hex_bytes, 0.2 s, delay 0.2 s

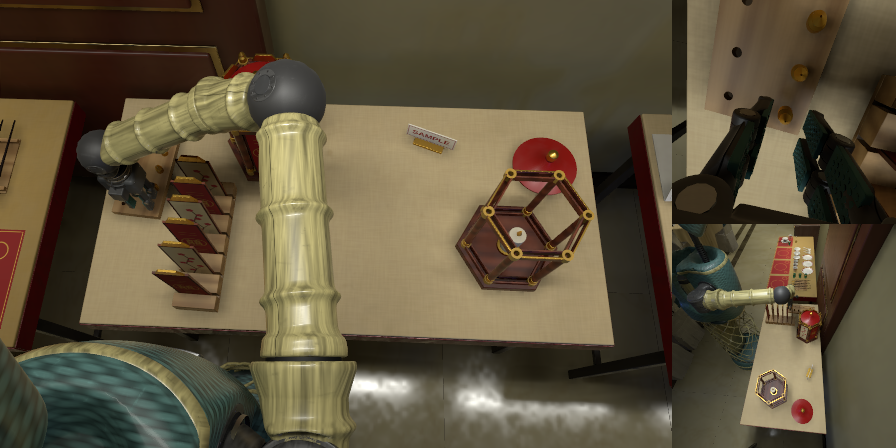R -481 1171 496, 0 100 0, 99 0 -12, 33. Base. Camera 1252, -1 94 34, 100 1 0

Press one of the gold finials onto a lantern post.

800803837800800800B5B800800800
